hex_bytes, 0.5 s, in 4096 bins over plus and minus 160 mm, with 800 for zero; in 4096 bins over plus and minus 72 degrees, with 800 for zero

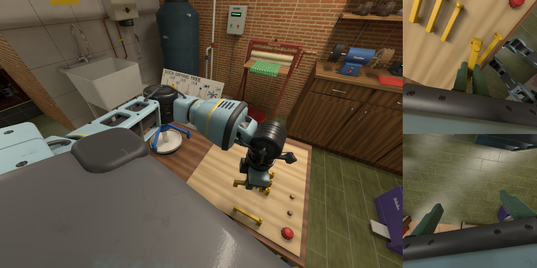R 517 227 -86, 0 100 1, 15 -1 99, 110. L 158 454 238, 1 100 0, -18 0 -98, 11. Base. Head 39 44. Camera 1424, 0 69 72, 100 0 0

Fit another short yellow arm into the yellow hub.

8008008008008008000003E450B4C480280257BFFF800800800800800
